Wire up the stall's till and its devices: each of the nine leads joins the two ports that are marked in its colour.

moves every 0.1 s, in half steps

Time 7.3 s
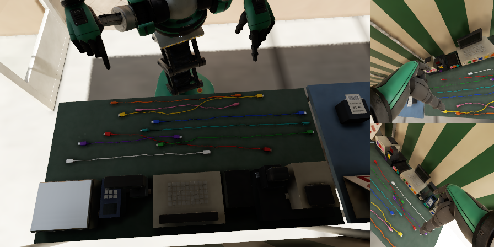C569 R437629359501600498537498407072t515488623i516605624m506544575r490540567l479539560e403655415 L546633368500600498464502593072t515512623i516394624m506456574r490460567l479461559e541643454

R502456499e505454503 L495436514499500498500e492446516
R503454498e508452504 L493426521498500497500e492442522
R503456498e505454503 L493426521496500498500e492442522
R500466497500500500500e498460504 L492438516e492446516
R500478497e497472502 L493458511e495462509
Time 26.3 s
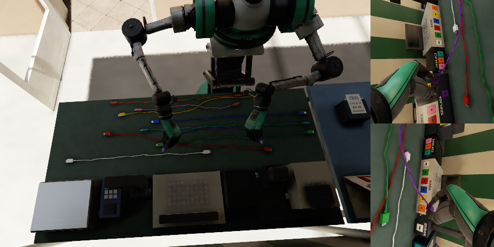C569 R477738318462577448581500441007t515530624i516560626m506544565r490542558l478541553e441687430 L578737326542576451577500564005t515466624i516437626m507455565r490458558l479459552e657705396

R608506502499482498500 L556490497501518502500
R608508502500482500500 L558488496501520502500
R608506502500482500500 L558488496500520500500
R608506502499482498500 L557488498500520500500
R607506500499482498500 L557488498500518500500
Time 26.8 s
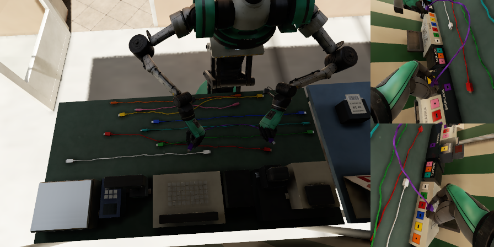C569 R508740318472576442590499456007t515530624i516560626m506544565r490542558l478541553e447701421 L593734325531577444587500549005t515466624i516437626m507455565r490458558l479459552e672701406

R608508502500482500500 L556486497500518500500e548468539
R608506502500484500500 L556488497500518500500
R606508503500484500500 L558490496501520502500
R607506500499482498500 L558490496501520502500
R607506500499482498500 L558488496501520502500t500493498i501509497
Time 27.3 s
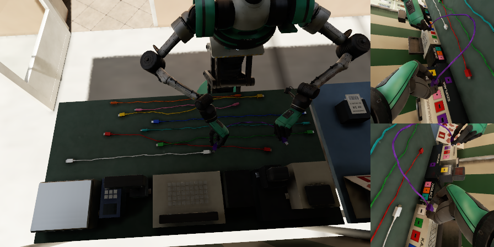C569 R536742318481576438595499470007t515530624i516560626m506544565r490542558l478541553e460713410 L607731324521577439594501533005t515466624i516437626m507455565r490458558l479459552e683694416

R608508502499482498500 L558488496500518500500i501508497
R606506503500482500500e561522455 L558488496500518500500i501508498
R606506503500484500500e564516455 L556488497500520500500
R607506500499484498500t502508498 L556488494500520500500
R608508502499482498500t502509498i501491497r500501499l500500499 L557490491500520500500
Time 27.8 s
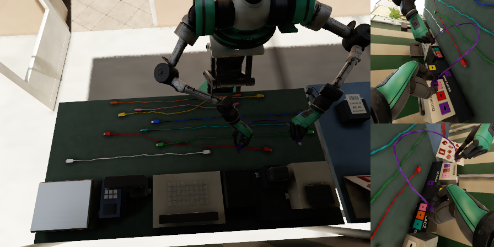C569 R564744318491576436599499484007t515530624i516560626m506544565r490542558l478541553e476719399 L622728322510576436598501517005t514467624i516437626m507455565r490458558l479459552e688689424

R607506500499482498500t502511497i502489496m500501499l500501499 L555494490501520502500
R607506500499482498500t501512497i502488496r500501498 L555498485501520502500
R606508499499482498500t501514496i502487495m500501498l500501499 L551502481500518500500
R603514488500482500500t501515495i502486495 L536508474500516500500
R594522480500484500500 L522514470500510500500
